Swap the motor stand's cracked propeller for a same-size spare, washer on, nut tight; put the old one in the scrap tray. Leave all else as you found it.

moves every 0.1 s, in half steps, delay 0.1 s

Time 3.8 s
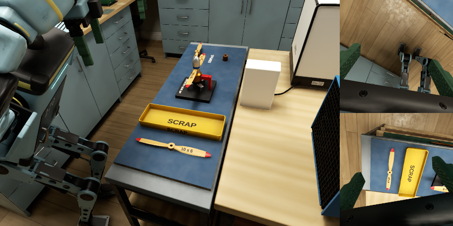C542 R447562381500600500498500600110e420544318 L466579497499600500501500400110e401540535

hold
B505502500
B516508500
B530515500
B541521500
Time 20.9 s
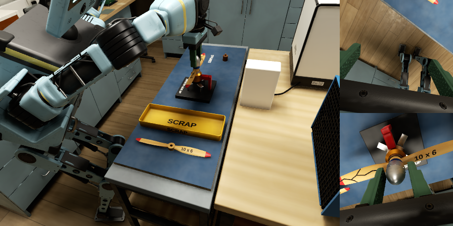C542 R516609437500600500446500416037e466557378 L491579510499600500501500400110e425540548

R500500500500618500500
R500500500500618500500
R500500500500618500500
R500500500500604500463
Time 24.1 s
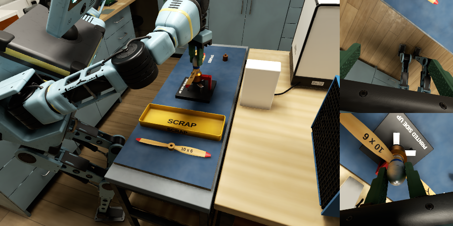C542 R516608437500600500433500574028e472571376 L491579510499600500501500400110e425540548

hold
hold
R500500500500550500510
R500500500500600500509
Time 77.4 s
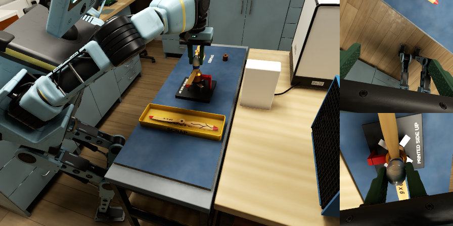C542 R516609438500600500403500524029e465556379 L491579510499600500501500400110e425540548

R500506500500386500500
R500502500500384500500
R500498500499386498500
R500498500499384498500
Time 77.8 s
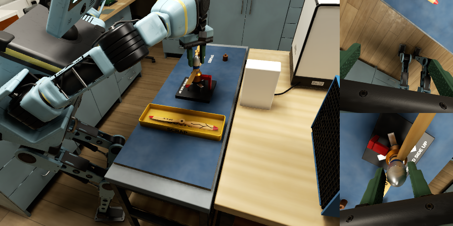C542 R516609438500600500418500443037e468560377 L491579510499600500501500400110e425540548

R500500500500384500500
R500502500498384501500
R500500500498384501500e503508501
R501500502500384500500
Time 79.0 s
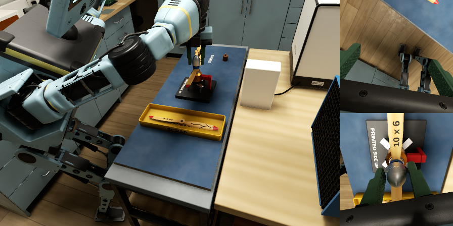C542 R516609438500600501600500499037e471568376 L491579510499600500501500400110e425540548

R500500500498386501500
R500500500500384500500
R500500500500384500500
R500500500498386501500
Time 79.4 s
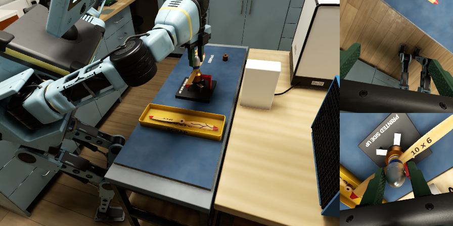C542 R516609438500600500564500577037e471569376 L491579510499600500501500400110e425540548

R500500500498384501500
R500498500500384500500
R500500500500384500500
R500500500500402500463e498494501
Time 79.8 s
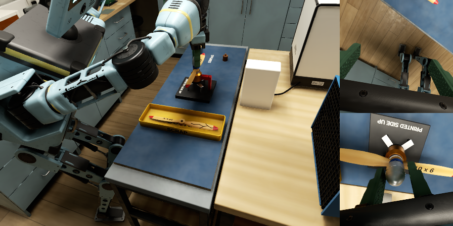C542 R516609438500600500482500598037e472572376 L491579510499600500501500400110e425540548

R500500500500484500500e494476501
R500498500500572500500
R498498501500610500500
R498498501500618500500
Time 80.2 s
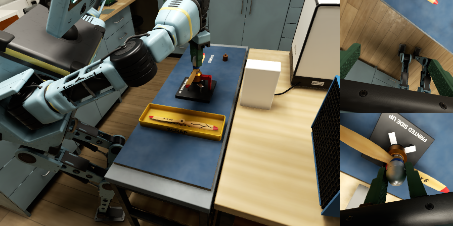C542 R516609437500600500468500595029e471569376 L491579510499600500501500400110e425540548

R499498503500618500500
R499498503502618499500
R499498503502620499500e494482501
R499498503502620499500
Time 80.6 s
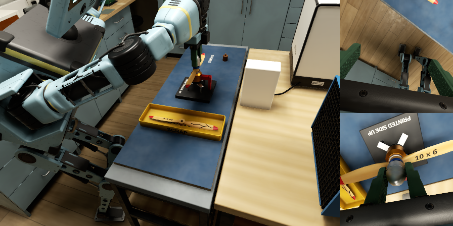C542 R516609437500600500554500584029e471568376 L491579510499600500501500400110e425540548

R499498503502618499500
R500498504502618499500
R500498504502618499500
R500498504502616499500
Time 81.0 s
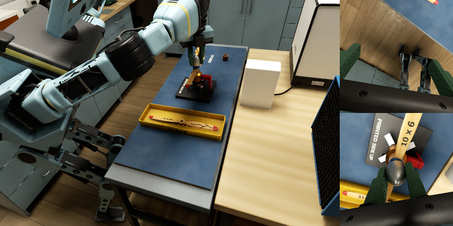C542 R516609437500600500600500510029e469564377 L491579510499600500501500400110e425540548

R500498504501612497500
R500498504501606497500
R502498504501608497500
R502498504501612497500
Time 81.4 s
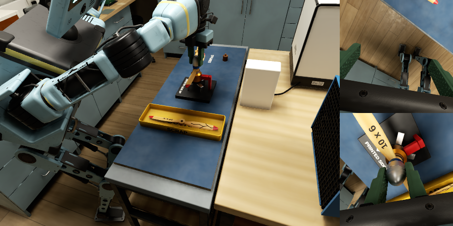C542 R516609437499600500573500432029e469562377 L491579510499600500501500400110e425540548

R502498504501618497500
R502498504501618497500
R502498504501618497500
R504498503500618500500
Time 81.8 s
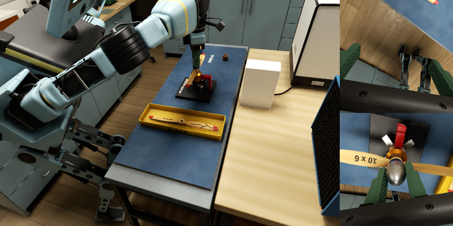C542 R516609437500600500495500400029e467560377 L491579510499600500501500400110e425540548

R503498501500618500500e489480510
R503498501501618497500
R503498501499620498500
R501498502500620500500
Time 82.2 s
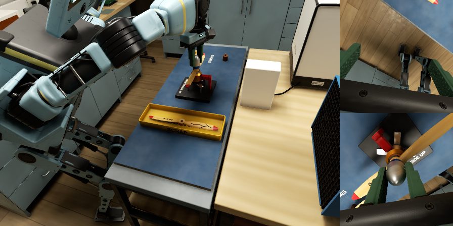C542 R516609438500600500419500442029e465556379 L491579510499600500501500400110e425540548

R500498500502620499500
R500498500500618500500
R500498500500582500500
R500498500500534500500
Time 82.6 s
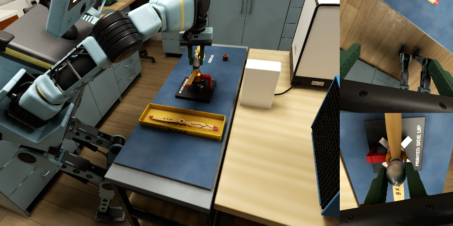C542 R516609438500600500404500528029e463553381 L491579510499600500501500400110e425540548

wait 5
R498496501
hold
hold
R498496501500450500510e499500498
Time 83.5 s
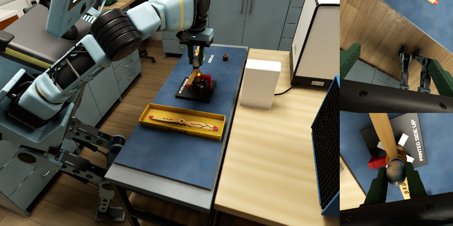C542 R516609438500600500409500542029e463553381 L491579510499600500501500400110e425540548

R498496501500400500508
R500498500500384500500
R501502497500384500500
R502502499500382500500
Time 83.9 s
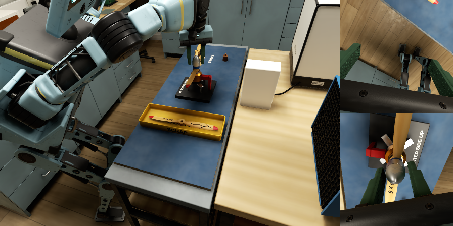C542 R516609438500600500401500485037e464554380 L491579510499600500501500400110e425540548

R500502500497382499500
R500500500499384498500
R500500500500382500500
R500500500500382500500e505510497
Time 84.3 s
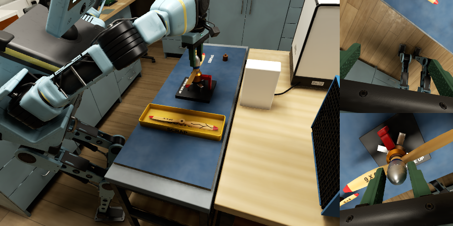C542 R516609438500600500450500413037e467558378 L491579510499600500501500400110e425540548

R500500500500382500500
R500498500500384500500
R500500500500382500500
R500502500499382498500
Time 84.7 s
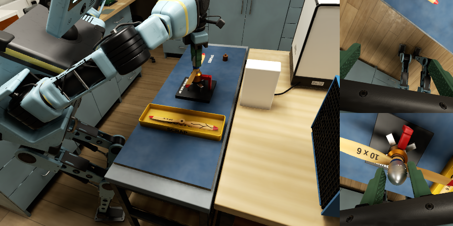C542 R516609438500600501537501407037e468561377 L491579510499600500501500400110e425540548

R500500500499382498500
R498500501498382501500
R500500500498382501500e504508503
R501502502500382500500
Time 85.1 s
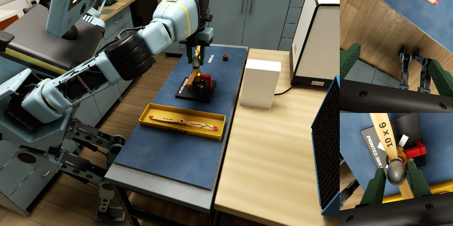C542 R516609438500600500595500470037e470565376 L491579510499600500501500400110e425540548

R500500500500382500500
R499500498498382501500
R500500500500382500500
R501500502500382500500
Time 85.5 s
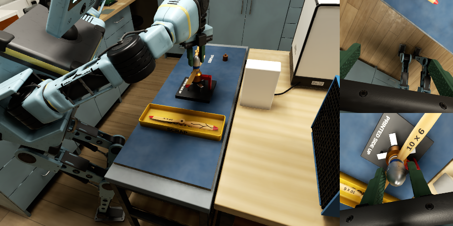C542 R516609438500600500583500555037e471567376 L491579510499600500501500400110e425540548

R500500500498384501500
R500500500498384501500e499502503
R500500500500382500500
R500498500500382500500
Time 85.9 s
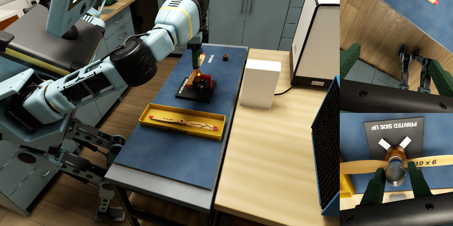C542 R516609438500600500509500600037e471569377 L491579510499600500501500400110e425540548

R500500500500398500463
R500500500500480500500
R500502500500570500500
R499502503500612500500
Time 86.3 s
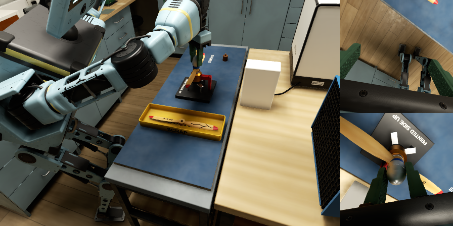C542 R516609437500600500461500592029e472570376 L491579510499600500501500400110e425540548

R499502503502618499500
R499502503502620499500
R499502503500620500500e494486501
R499502503502618499500
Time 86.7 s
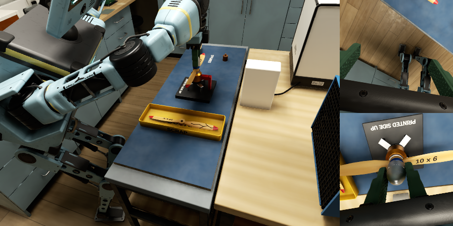C542 R516609437500600500548500588029e471568377 L491579510499600500501500400110e425540548

R499502503502616499500
R500502504502618499500
R500502504502618499500
R500502504502618499500
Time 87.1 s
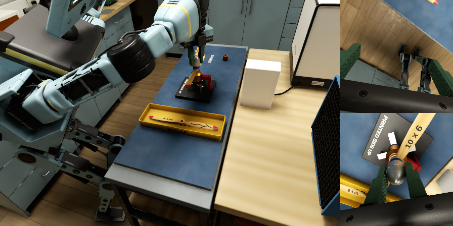C542 R516609437500600499596500529029e470566377 L491579510499600500501500400110e425540548

R500502504502618499500e493484499
R500502504502618499500
R500502504502618499500
R500502504501620497500
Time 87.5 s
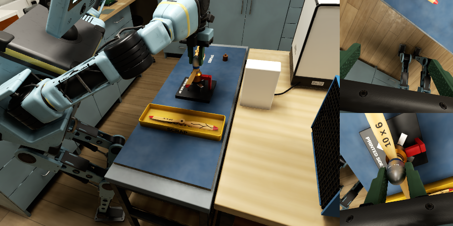C542 R516609437499600500582500443029e469563377 L491579510499600500501500400110e425540548

R500502504501618497500
R502502504502616499500e491482505
R502502504500618500500
R502502504500620500500
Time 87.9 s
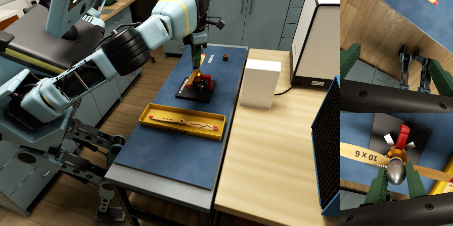C542 R516609437500600500496500400029e467560378 L491579510499600500501500400110e425540548

R501502502502620499500
R501502502502618499500
R501502502500620500500
R501502502500618500500
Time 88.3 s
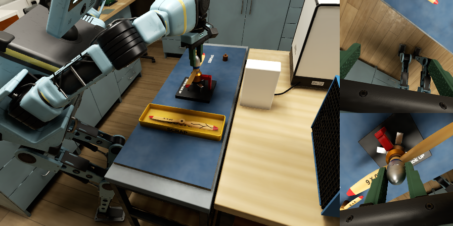C542 R516609438500600500426500433029e466557379 L491579510499600500501500400110e425540548

R501502502502618499500e487476509
R501502502500618500500
R501502502500610500500
R498502501500568500500
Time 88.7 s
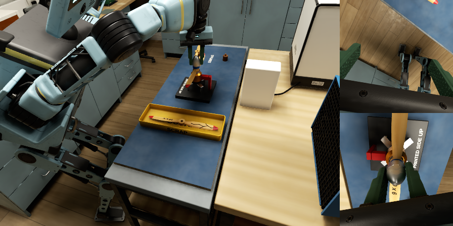C542 R516609438500600500404500526029e463552381 L491579510499600500501500400110e425540548

R498502501500524500500
hold
hold
R500500500500500500500
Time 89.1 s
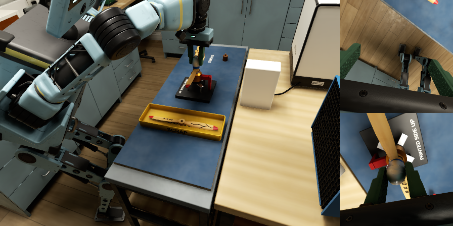C542 R516609438500600500411500546029e463552382 L491579510499600500501500400110e425540548

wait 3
R498500501500448500510e511516487
R499502503500398500508
R500502500499380498500
R502500499499382498500
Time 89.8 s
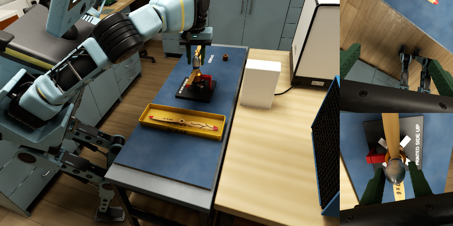C542 R516609438500600500401500510037e464555380 L491579510499600500501500400110e425540548

R500498500500382500500
R500500500500382500500
R500500500500382500500
R500502500498382501500
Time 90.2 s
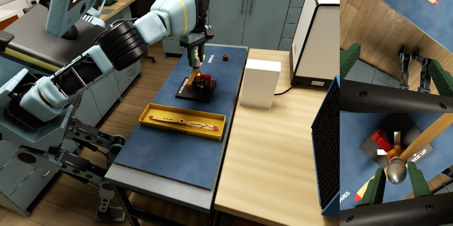C542 R516609438500600500430500428037e467559378 L491579510499600500501500400110e425540548

R500500500497382499500
R500500500500384500500
R500500500500388500500
R502500499500394500500e500502500
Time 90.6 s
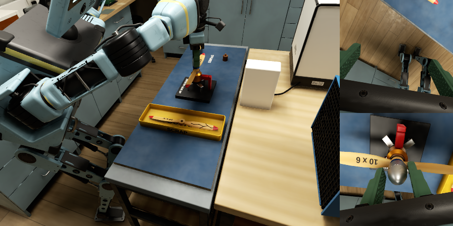C542 R516609438500600500512500401037e469562377 L491579510499600500501500400110e425540548

R500500500500394500500
R498500501500388500500
R500500500500382500500
R502500499500380500500e504508498
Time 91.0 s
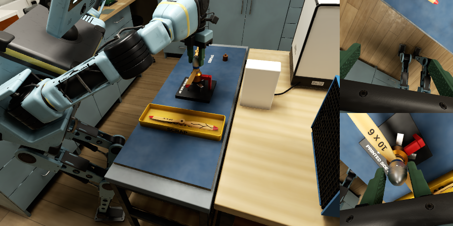C542 R516609438500600500581500442037e469564377 L491579510499600500501500400110e425540548

R500500500500382500500
R500500500500382500500
R500500500497382499500
R500500500497380499500
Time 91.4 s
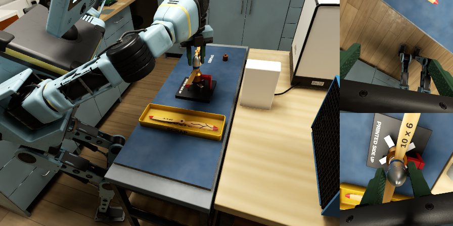C542 R516609438500600501596500527037e470566376 L491579510499600500501500400110e425540548

R500500500500382500500
R500500500500382500500
R500502500498382501500e501504502
R500502500498382501500
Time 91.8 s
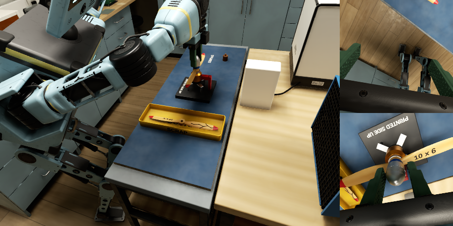C542 R516609438500600500538499592037e471569376 L491579510499600500501500400110e425540548

R500498500500384500500
R500500500500386500463
R500500500500454500500
R500500500500546500500
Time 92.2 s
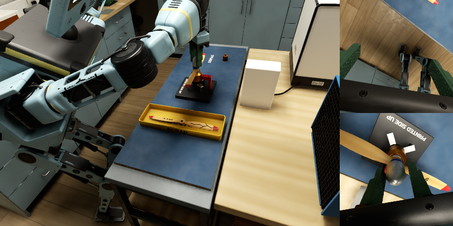C542 R516609438500600500453500588037e472571376 L491579510499600500501500400110e425540548

R499500503500602500500
R499500503500618500500
R499500503502620499500e496486500
R499500503502620499500
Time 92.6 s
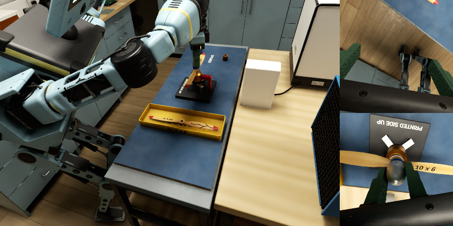C542 R516609437500600500509500600029e472570376 L491579510499600500501500400110e425540548

R499500503502618499500
R499500503502618499500
R499500503502618499500
R499500503502618499500
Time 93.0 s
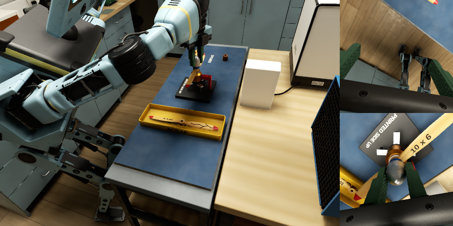C542 R516609437500600499584500555029e471567376 L491579510499600500501500400110e425540548

R499500503502618499500e496486500
R500500504502618499500
R500500504501618497500
R500500504501618497500
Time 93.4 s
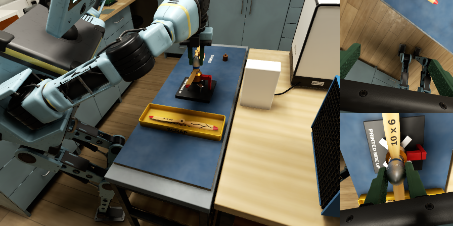C542 R516609437499600500595501469029e470565377 L491579510499600500501500400110e425540548

R499500503502618499500e491480500
R501500502502620499500
R501500502501618497500
R501500502501618497500
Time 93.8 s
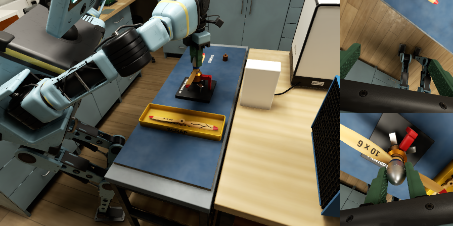C542 R516609437500600500535500406029e468562377 L491579510499600500501500400110e425540548

R501500502502620499500
R501500502500618500500
R501500502500618500500
R501500502502620499500
